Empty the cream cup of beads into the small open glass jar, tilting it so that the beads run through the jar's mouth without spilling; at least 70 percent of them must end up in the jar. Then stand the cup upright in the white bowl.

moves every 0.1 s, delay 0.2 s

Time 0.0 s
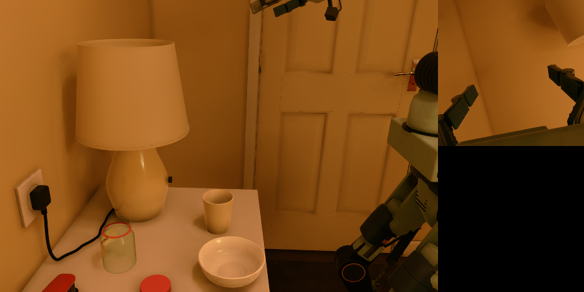C521 R530503506419539544450493414138e670453487

hold
Re499500504
Re498500511
Re497501516
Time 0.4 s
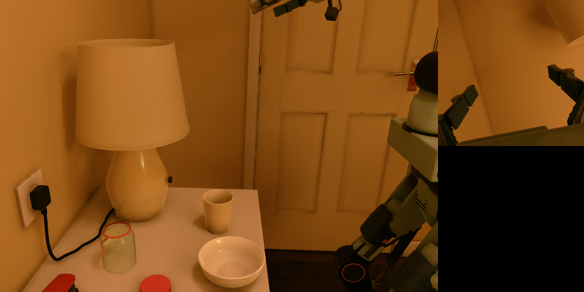C521 R530503506419539544450493414138e670453488

Re497501517
Re497501517
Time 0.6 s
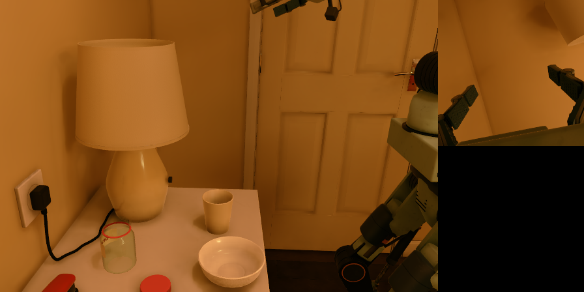C521 R530503506419539544450493414138e669454491

R500499500e496501517
Re496502517
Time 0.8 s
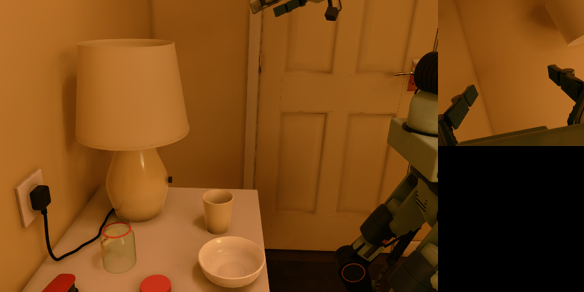C521 R530503506419539544450493414138e668454495

Re495502518
Re495502518
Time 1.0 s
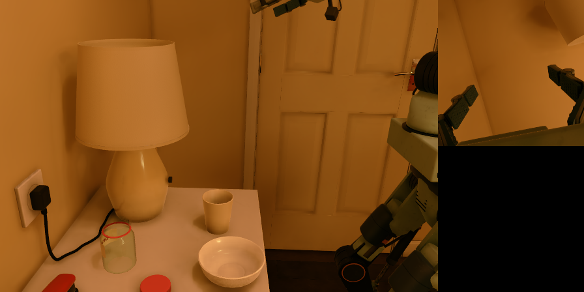C521 R530503506419539544450493414138e668454499

R500501499500500500460e494502516
R499506496500501500500e492500506
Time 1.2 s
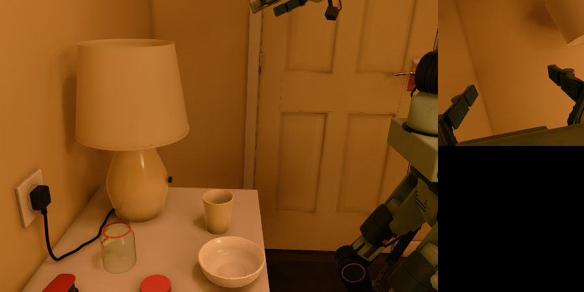C521 R530503506419539544450493414138e666455503

R498512492498503501500
R495522486492509502500
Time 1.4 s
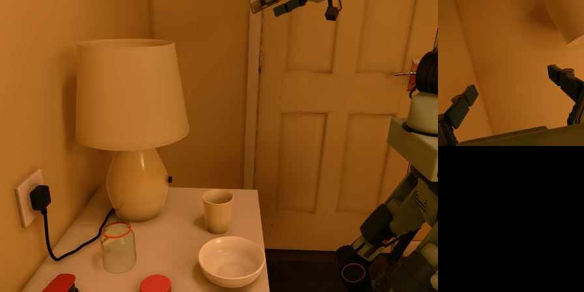C521 R530504505419540544449493414130e665455505

R494531481485515503500
R492537475480518504500
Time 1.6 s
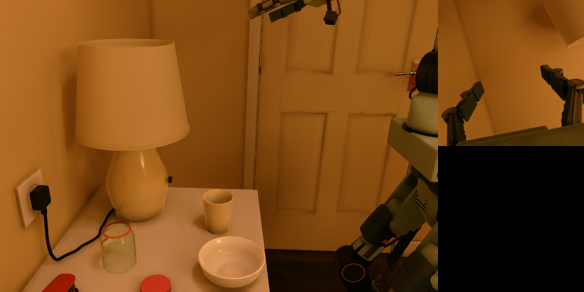C521 R529508502422541547444487418104e660453501

R491541472477521505500
R491544470475521505500
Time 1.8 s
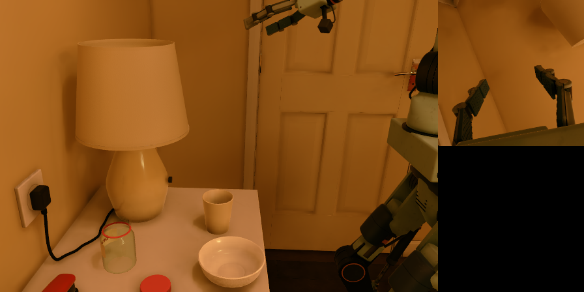C521 R527516497427546551434473429098e652451494

R490545468474520505500
R490545467473519504500
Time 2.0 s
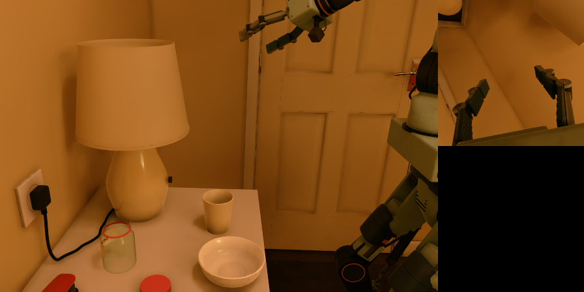C521 R524528488435555553424456452098e642450485

R490546466472518504500
R490546466472517503500e474506472
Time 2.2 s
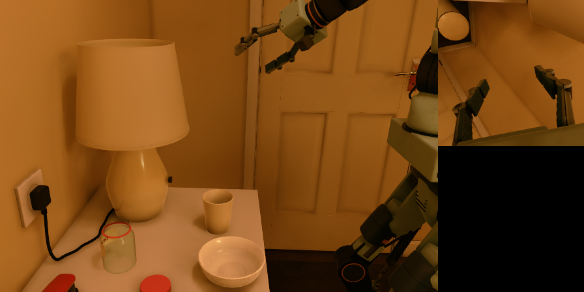C521 R522539481441564550420446475098e634450478

R490544467472517502500
R489542466471516502500
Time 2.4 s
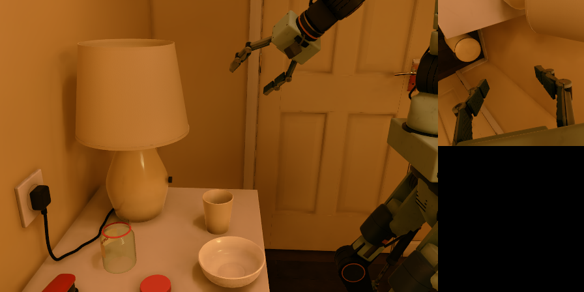C521 R520547475445570545419441492098e628452471

R489542468470516501500
R490539470470515500500
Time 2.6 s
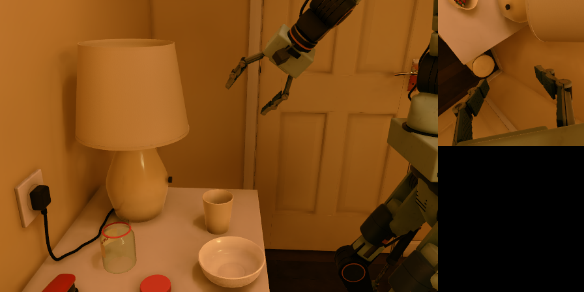C521 R518556467449578536421441516098e622454466

R491539470470515500500
R490535473470514499500
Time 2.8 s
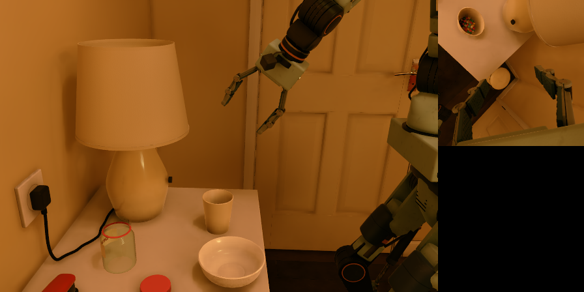C521 R515567459453586521425449543098e617456464

R491533474469514497500
R491529478470514496500
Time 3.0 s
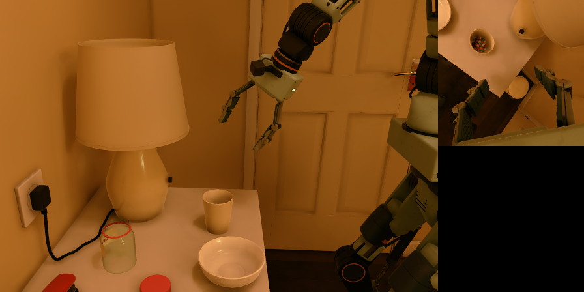C521 R514573454455589510429458557098e611458464

R492524481472513496500
R493519483476511496500
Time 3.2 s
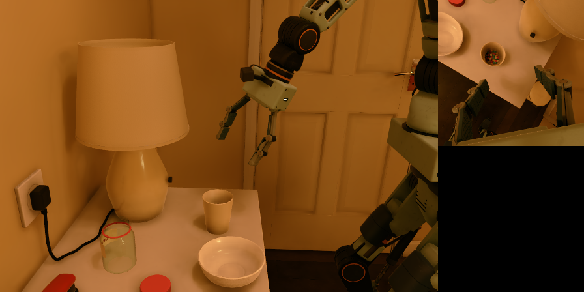C521 R511582448459591491438479575098e604460469

R494515486482508497500
R495512489490504498500
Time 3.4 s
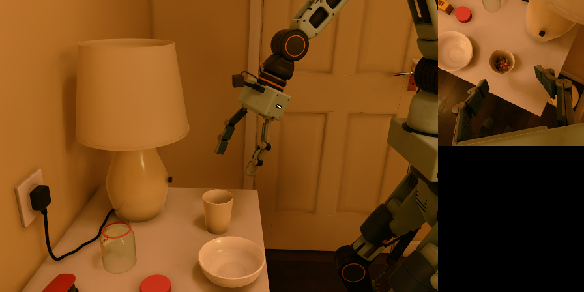C521 R510585445460590482443491581098e598462476

R497508493496501499500
R499504496
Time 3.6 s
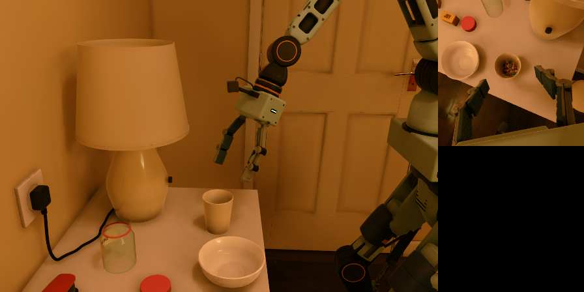C521 R508588442461589476446499584098e594464479

hold
hold
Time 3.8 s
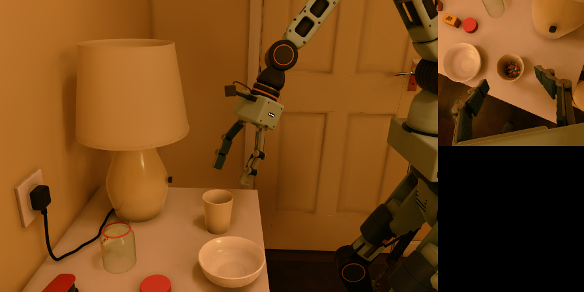C521 R508589442462589475446500584098e593465480

R496504499
R491509497
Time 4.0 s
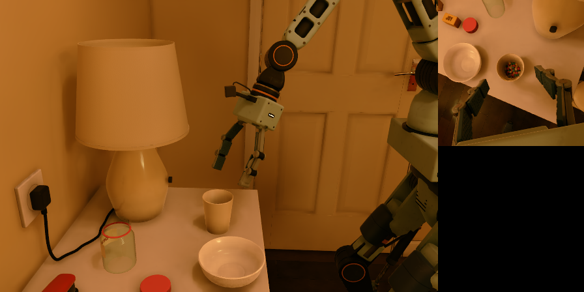C521 R508589442462589475446500584098e593465480

R488517494
R487522493499500501500
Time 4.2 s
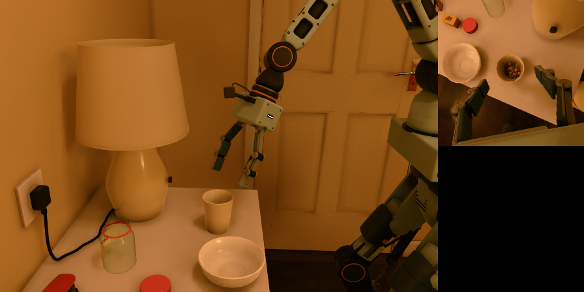C521 R506591441462589475446500584098e591467479

R487524493
R488525494
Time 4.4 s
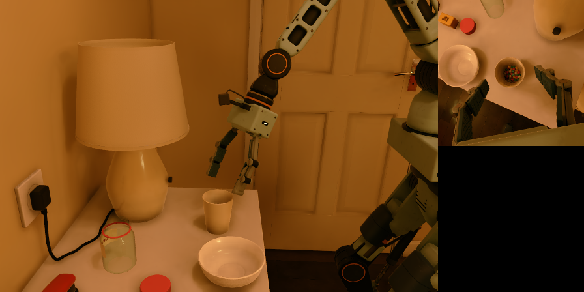C521 R503597439461589475446500584098e586470479

R490523493
R492520494
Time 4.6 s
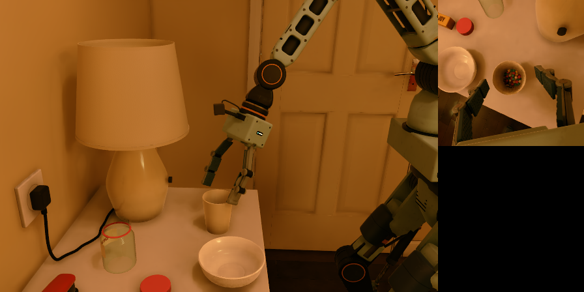C521 R500603438461589474445500584098e582474478

R494513496
R496508498
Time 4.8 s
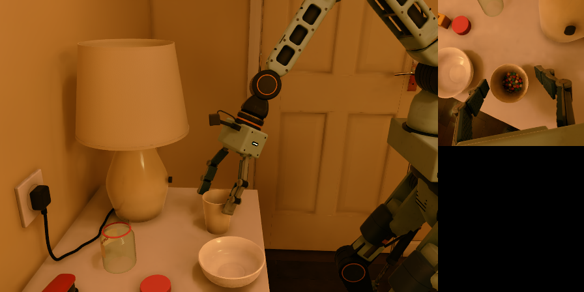C521 R498607436461589474445500584098e578478477

hold
hold
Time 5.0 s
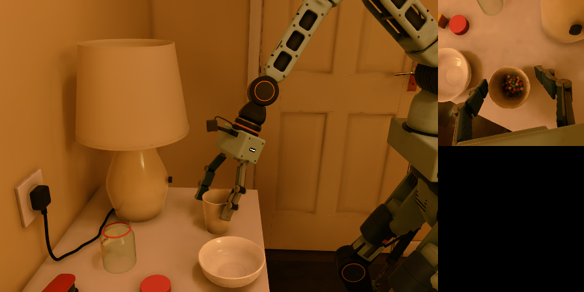C521 R498608436461588474445500584098e577479477

hold
hold
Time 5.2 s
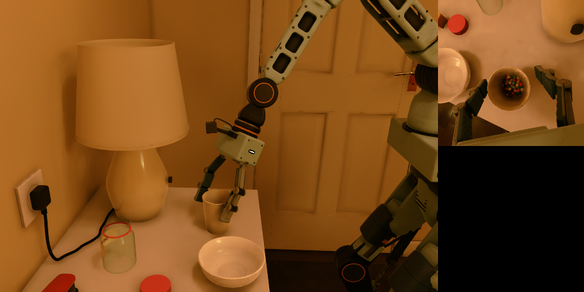C521 R498608436461588474445500584098e577479477

R500500500500500500460
R500500500500500500460
R500500500500500500460
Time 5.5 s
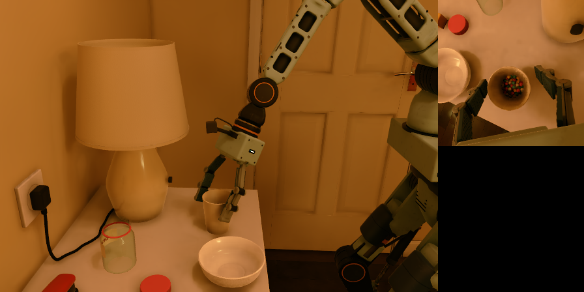C521 R498608436461588474445500584096e577479477

R500500500500500500460
R500500500500500500460
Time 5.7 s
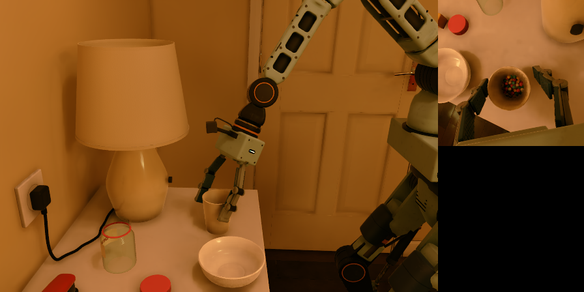C521 R498608436461588474445500584073e577479477

R500500500500500500490
R500500500500500500490
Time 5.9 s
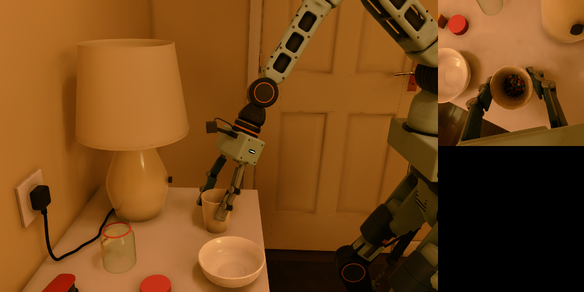C521 R498608436461588474445500584067e577479477

R500500500500500500490
hold
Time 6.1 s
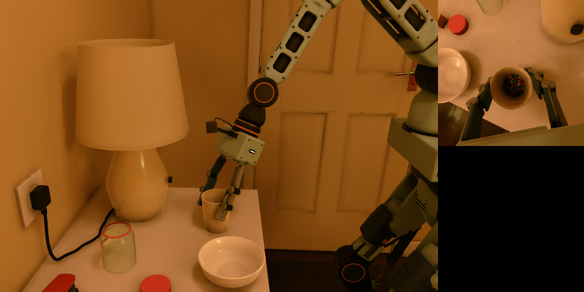C521 R498608436461588474445500584066e577479477

R500495500
R501489500500499500500
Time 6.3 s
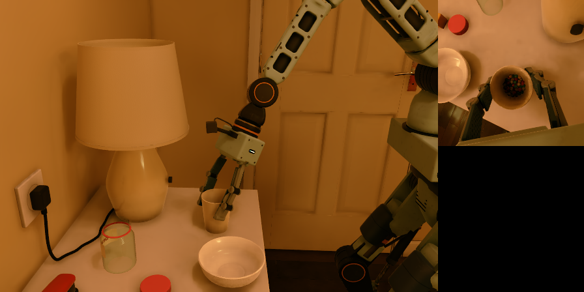C521 R498608436461588474445500584066e577479477

R504482500500494500500
R506478500500487499500
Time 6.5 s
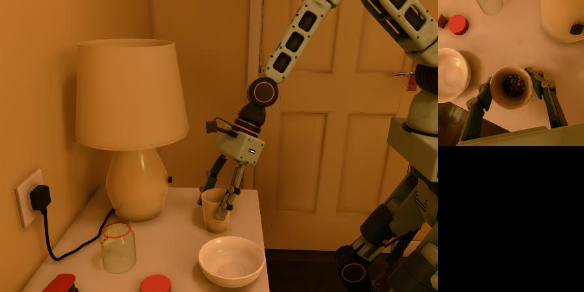C521 R498606436461588474445500584066e578478477

R506480499501480498500
R505484499503476497500
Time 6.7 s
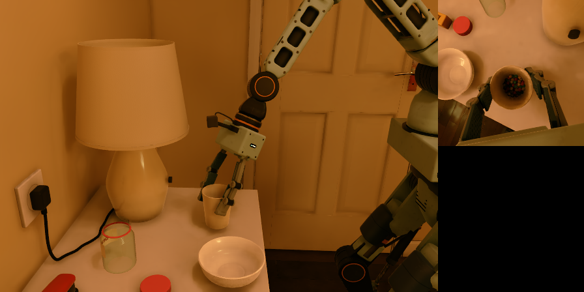C521 R499601436464589471438500578066e580476481

R504487498506475495500
R504488497509475493500
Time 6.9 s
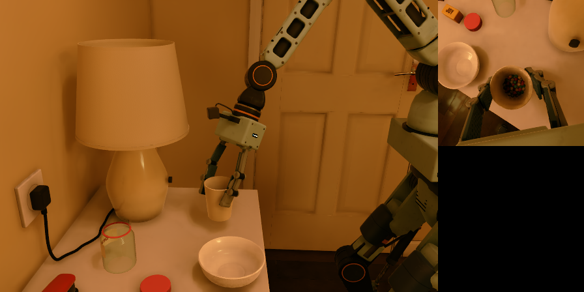C521 R500598436469590468428500569066e580476485

R503490496511477493500
R502492496512478494500
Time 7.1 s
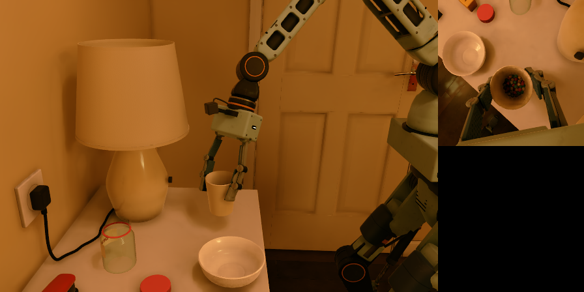C521 R501595435482594469413500550066e578477485

R500492495514477496500
R498492494514478497500
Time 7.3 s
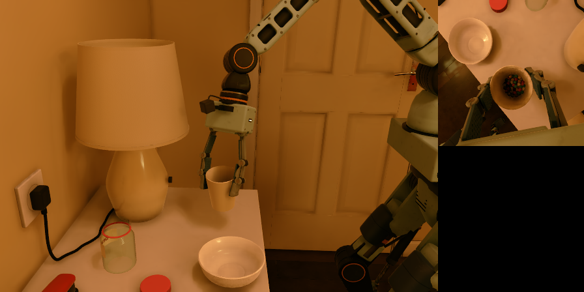C521 R502593435489596474408500538066e576480482

R496493492514478498500
R493493491514477499500
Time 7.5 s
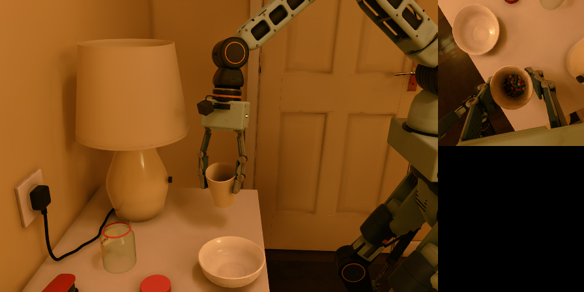C521 R502591434496598483402500521066e574482477

R491494490514477500500
R489495489514477502500
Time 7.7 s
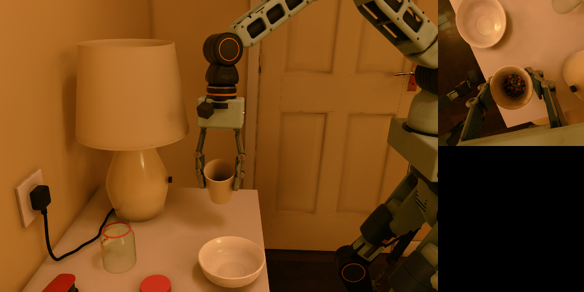C521 R500589432500600496400500500066e572486471

R486496488514478503500
R483495487513478504500
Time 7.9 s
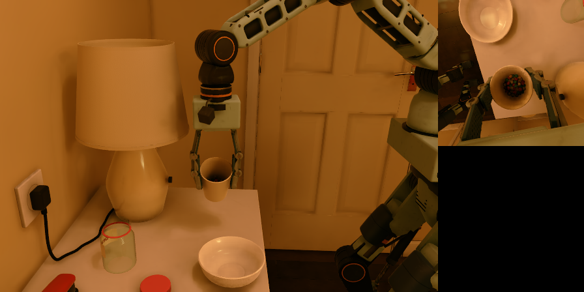C521 R498588430500600504401500486066e571490465

R480496486513477506500
R478496485513477507500
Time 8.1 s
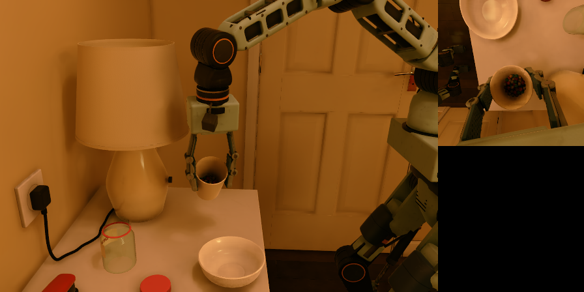C521 R495587427496599514405501470066e570494459

R477497484512477508500
R474498484511477509500
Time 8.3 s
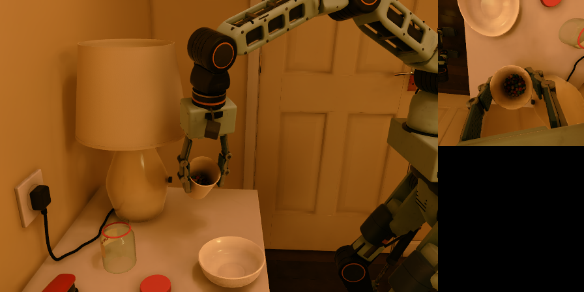C521 R490586424489597523412501453066e570498453

R471498483510477510500
R470499483509477511500
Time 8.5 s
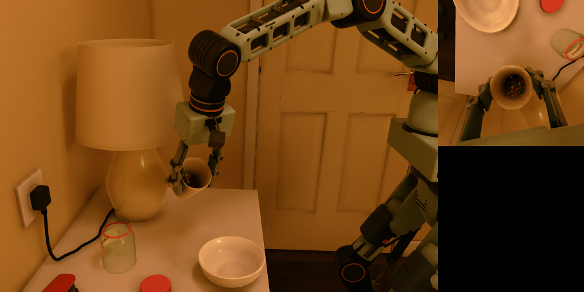C521 R484585420476593529424501435066e570500448

R468500484508477512500
R467501484507477513500
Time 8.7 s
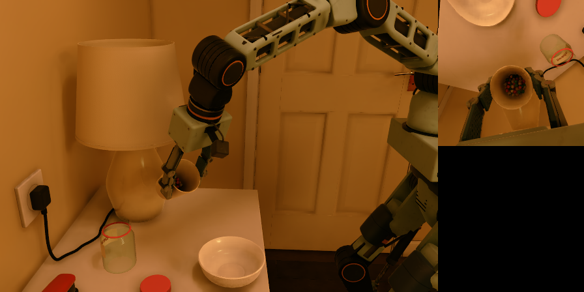C521 R479585417467589531433501426066e571502445

R466502484506477513500
R465502484505476513500
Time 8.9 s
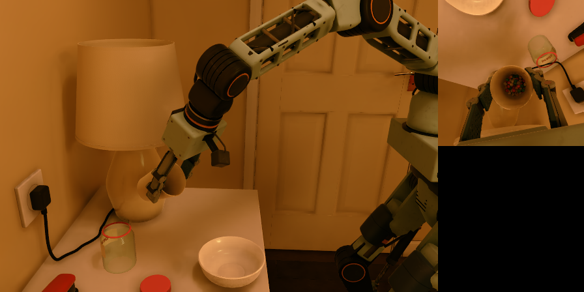C521 R472585413454584529447501415066e571503443

R463503486503476512500
R462505486501477510500
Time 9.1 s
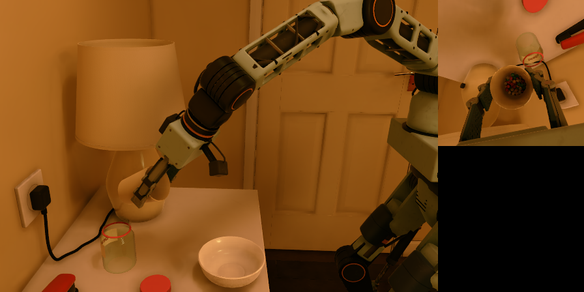C521 R464585410442578524462501407066e571504442

R464507490500481506500
R468508493499487503500
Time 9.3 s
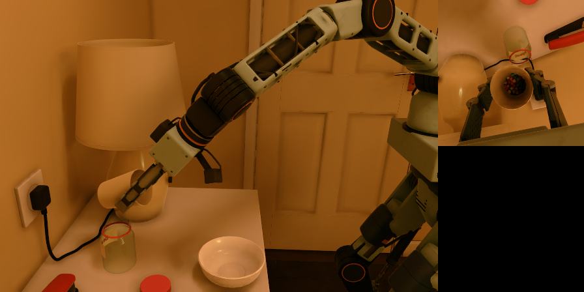C521 R454586406431571513483501401066e570506443

R476506496499493502500
R485504499
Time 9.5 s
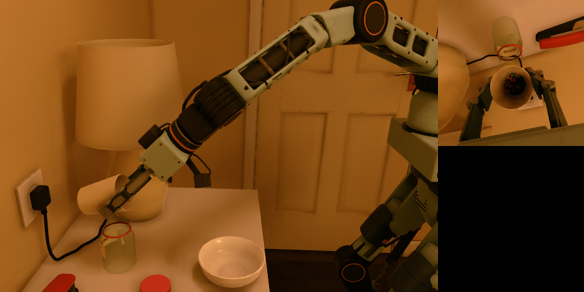C521 R449587404429570507491501400066e566512446

R494502500
R498501501499500500500
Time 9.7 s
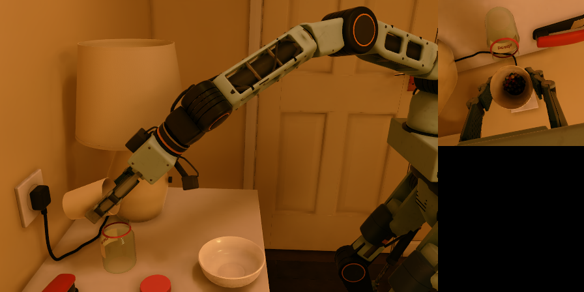C521 R444589403428569504495501400066e565516446

hold
hold
